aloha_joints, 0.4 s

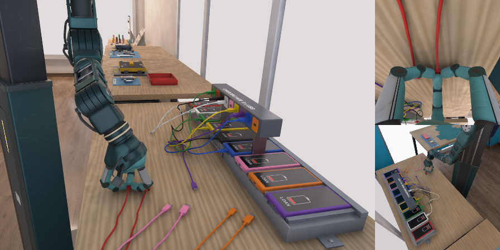R joints 112 15 64 33 -65 136, 7 -363 4, 20 22 -96, -30 94 15, 4, tips 0 -14 137, 14 8 137, 0 0 130. Torso joints 823. Base. Camera -324 -898 412, 65 67 -36, 73 -69 4
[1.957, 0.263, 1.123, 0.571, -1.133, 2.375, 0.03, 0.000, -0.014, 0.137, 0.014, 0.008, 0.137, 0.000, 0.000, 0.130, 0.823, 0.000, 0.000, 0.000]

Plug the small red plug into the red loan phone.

[1.957, 0.255, 1.175, 0.561, -1.171, 2.401, 0.00, 0.000, -0.009, 0.134, 0.008, 0.005, 0.133, -0.004, 0.002, 0.133, 0.823, 0.000, 0.000, 0.000]
